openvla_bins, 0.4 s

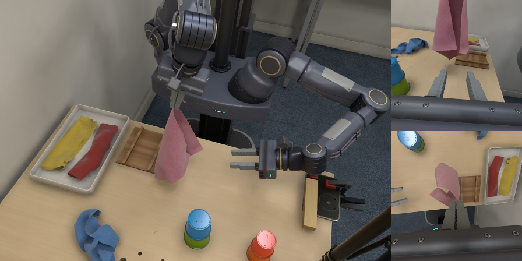R -51 -69 863, -23 59 77, -95 -31 -4, 2. L 117 85 1025, -96 2 28, 17 -75 64, 36. Base. Camera 988, 6 -64 -76

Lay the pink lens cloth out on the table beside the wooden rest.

128 128 128 128 128 128 7 94 108 134 131 108 119 83 128 128 128
